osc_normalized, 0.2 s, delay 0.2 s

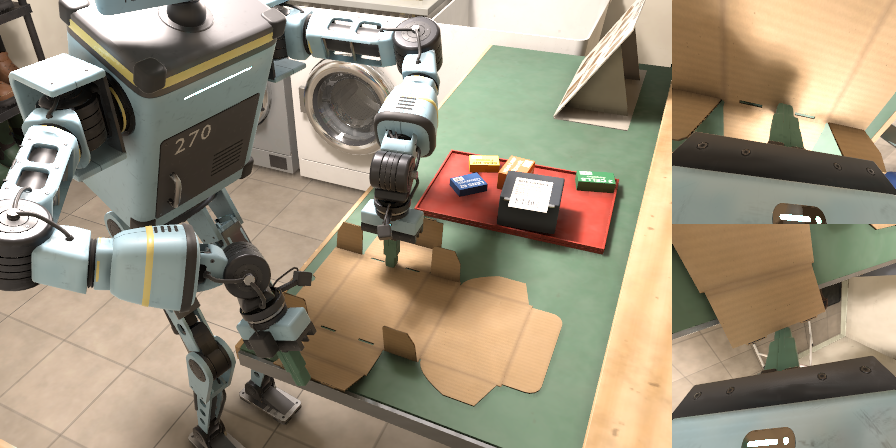R 564 -260 870, 38 7 -92, 90 19 39, 0. L 491 90 841, -1 0 -100, -97 -22 1, 0. Base. Camera 1069 -723 1662, -54 60 -59, 77 63 -5

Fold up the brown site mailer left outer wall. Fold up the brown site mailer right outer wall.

[-0.014, 0.099, -0.053, -0.043, 0.209, 0.002, 1.00, 0.000, 0.000, 0.000, 0.000, 0.000, 0.000, 1.00, 0.000, 0.000, 0.000]
